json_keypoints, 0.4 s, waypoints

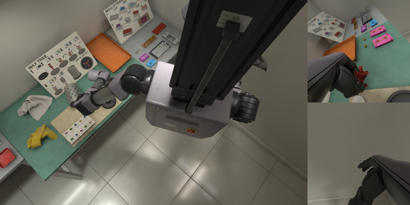R 584 -423 273, 6 -1 -100, 56 -83 4, 96, tips 15 -12 123, 26 105 124, 5 106 125, -16 106 122, -40 102 103. L 283 544 80, -14 3 -99, -99 6 14, 8, tips 14 -32 124, 21 -55 126, 5 -56 123, -12 -43 56, -28 -40 50. Base. Camera -347 65 1432, 39 7 -92, 27 -96 4
{"right": {"points": [576.5, -422.0, 392.8, 551.7, -375.2, 270.5, 616.3, -471.4, 275.6], "thumb": [15.0, -12.0, 123.1], "index": [25.9, 105.4, 124.4], "middle": [5.0, 106.3, 125.3], "ring": [-16.1, 106.2, 121.7], "little": [-39.7, 102.0, 103.2]}, "left": {"points": [299.3, 540.4, 199.2, 268.9, 545.2, 82.4, 296.6, 543.4, 78.5], "thumb": [14.3, -32.2, 124.0], "index": [21.1, -54.7, 125.8], "middle": [5.0, -55.9, 123.3], "ring": [-11.8, -42.9, 56.1], "little": [-27.8, -40.2, 50.4]}, "base": [0.0, 0.0, 0.000]}

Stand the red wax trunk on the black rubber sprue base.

{"left": {"points": [230.5, 565.7, 202.0, 204.8, 521.5, 93.0, 224.3, 517.3, 91.9], "thumb": [15.9, -42.4, 121.0], "index": [20.2, -45.8, 122.3], "middle": [5.0, -56.3, 122.8], "ring": [-11.6, -42.5, 56.1], "little": [-27.5, -40.3, 50.3]}}
